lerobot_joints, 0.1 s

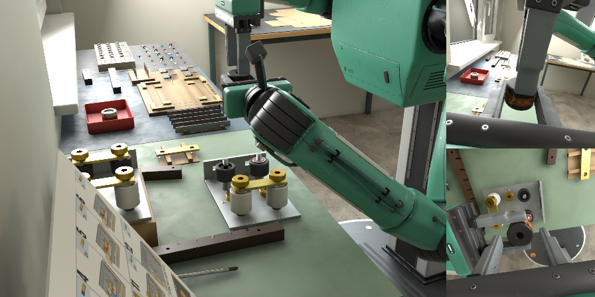R joints 104 -4 -80 74 101 -102 85, 541 155 266, -1 1 -100, -9 -100 -1, 54. L joints 32 27 -6 105 119 -81 -49, 540 154 234, -10 -100 2, -100 10 1, 39. Torso joints 488. Base. Camera 879 964 504, -32 -85 -42, -93 37 -3
{"right_j1.pos": 103.6, "right_j2.pos": -4.3, "right_j3.pos": -79.9, "right_j4.pos": 73.5, "right_j5.pos": 100.9, "right_j6.pos": -101.7, "right_j7.pos": 85.2, "right_grip.pos": 49, "left_j1.pos": 31.6, "left_j2.pos": 27.0, "left_j3.pos": -6.3, "left_j4.pos": 104.7, "left_j5.pos": 119.5, "left_j6.pos": -81.5, "left_j7.pos": -48.6, "left_grip.pos": 36, "t1.pos": 487.7, "forward.pos": 0.0, "left.pos": 0.0, "turn_left.pos": 0.0}

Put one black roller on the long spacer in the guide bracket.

{"right_j1.pos": 103.2, "right_j2.pos": -4.2, "right_j3.pos": -80.1, "right_j4.pos": 73.8, "right_j5.pos": 100.6, "right_j6.pos": -101.5, "right_j7.pos": 85.3, "right_grip.pos": 49, "left_j1.pos": 32.4, "left_j2.pos": 27.8, "left_j3.pos": -7.0, "left_j4.pos": 104.8, "left_j5.pos": 118.7, "left_j6.pos": -81.9, "left_j7.pos": -47.9, "left_grip.pos": 33, "t1.pos": 487.8, "forward.pos": 0.0, "left.pos": -0.1, "turn_left.pos": 0.0}
